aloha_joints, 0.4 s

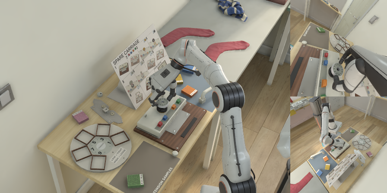R joints 64 28 78 3 106 -147, 418 -432 101, 2 2 -100, 73 69 3, 33, tips 21 29 163, 22 104 163, 9 64 89, -14 61 79, -31 59 72. Torso joints 331. Base. Camera 277 847 1391, 12 -71 -70, -98 -19 1
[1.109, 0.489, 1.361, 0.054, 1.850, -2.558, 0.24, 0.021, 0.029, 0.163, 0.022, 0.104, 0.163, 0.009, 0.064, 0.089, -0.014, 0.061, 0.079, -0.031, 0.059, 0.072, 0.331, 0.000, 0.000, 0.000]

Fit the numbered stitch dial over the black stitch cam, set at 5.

[1.112, 0.515, 1.353, 0.056, 1.865, -2.566, 0.13, 0.022, 0.040, 0.161, 0.023, 0.093, 0.160, 0.009, 0.064, 0.089, -0.015, 0.061, 0.080, -0.030, 0.059, 0.073, 0.331, 0.000, 0.000, 0.000]
